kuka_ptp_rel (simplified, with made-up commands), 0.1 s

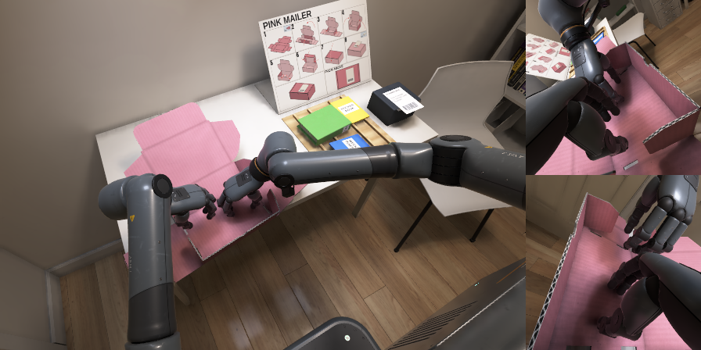R joints 49 25 -64 86 63 -50 -15, 545 89 798, 1 1 -100, 25 97 1, 45, tips 16 14 123, 26 75 124, 6 76 124, -13 40 63. L joints 19 33 -11 99 69 -87 -57, 543 206 848, 4 -1 -100, -15 99 -2, 36, tips 17 -21 124, 26 -73 125, 6 -73 125, -15 -74 121. Torso joints 660. Base. Camera 167 225 1501, 52 -28 -81, -48 -88 0

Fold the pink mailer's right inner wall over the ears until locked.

R: PTP_REL {A1 0.02, A2 -0.04, A3 0.00, A4 -0.07, A5 0.04, A6 0.00, A7 -0.04}
R: GRIP(41.2)
L: PTP_REL {A1 1.56, A2 1.09, A3 0.96, A4 -0.68, A5 0.91, A6 -0.73, A7 -1.64}
L: GRIP(37.8)
